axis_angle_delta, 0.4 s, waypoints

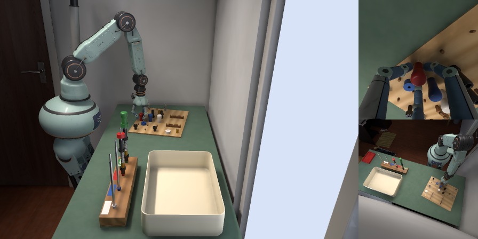R 335 155 36, 0 0 -100, 98 22 0, 26, tips 0 -21 146, 18 11 147, -17 10 147. Base. Camera 528 -1519 776, 3 91 -41, 100 -2 3

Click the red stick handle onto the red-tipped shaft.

rotation: -0.99 0.10 0.01 0.4; gripper: 0.5; thumb: 0.0 0.9 -0.2; index: -0.9 -0.6 -0.4; middle: 1.0 -0.6 -0.4
base: -0.1 0.0 0.0
